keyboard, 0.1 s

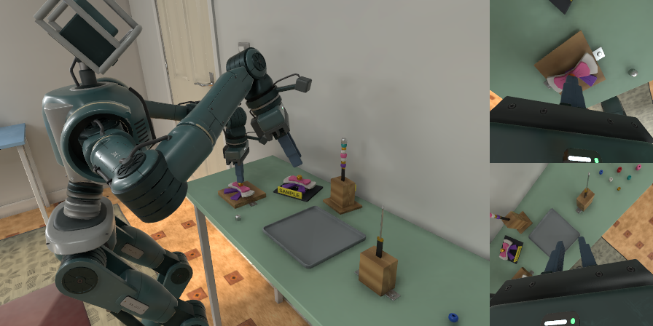R 82 280 661, 42 91 -4, -9 0 -100, 28. L -56 492 1015, 0 100 1, -27 1 -96, 0. Base. Camera 1337, -3 39 92, 100 8 0

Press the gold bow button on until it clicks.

L> r7
